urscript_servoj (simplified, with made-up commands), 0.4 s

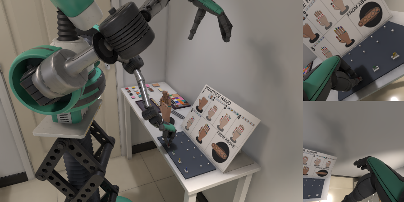R joints 123 16 -83 79 -96 95 -118, 491 13 630, 0 0 -100, 100 0 0, 96, tips 15 -12 123, 21 106 124, 4 106 125, -13 107 122, -28 104 102. L joints 49 48 -98 107 10 -73 111, 387 183 37, -1 0 -100, -91 -42 1, 0, tips 15 -39 125, 16 -54 126, 6 -43 74, -10 -40 66, -22 -40 59. Torso joints 377. Base. Camera 336 -772 792, -4 88 -47, 100 5 1
right: servoj([2.1508, 0.2873, -1.4436, 1.3761, -1.6697, 1.6581, -2.0626])
right: rq_move(0)
right: set_thumb([0.015, -0.012, 0.123])
right: set_index([0.021, 0.106, 0.124])
right: set_middle([0.004, 0.106, 0.125])
right: set_ring([-0.013, 0.107, 0.122])
right: set_little([-0.028, 0.104, 0.102])
left: servoj([0.8622, 0.8373, -1.7126, 1.8730, 0.1698, -1.2758, 1.9352])
left: rq_move(255)
left: set_thumb([0.015, -0.039, 0.125])
left: set_index([0.016, -0.054, 0.126])
left: set_middle([0.006, -0.043, 0.074])
left: set_ring([-0.010, -0.040, 0.066])
left: set_little([-0.022, -0.040, 0.059])
set_torso([0.377])
set_base([0.000, 0.000, 0.0000])

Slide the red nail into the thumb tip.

left: servoj([0.8736, 0.8575, -1.6996, 1.9127, 0.1856, -1.2978, 1.9193])
left: set_thumb([0.016, -0.048, 0.121])
left: set_index([0.018, -0.046, 0.123])
left: set_middle([0.006, -0.043, 0.070])
left: set_ring([-0.010, -0.040, 0.063])
left: set_little([-0.021, -0.040, 0.056])
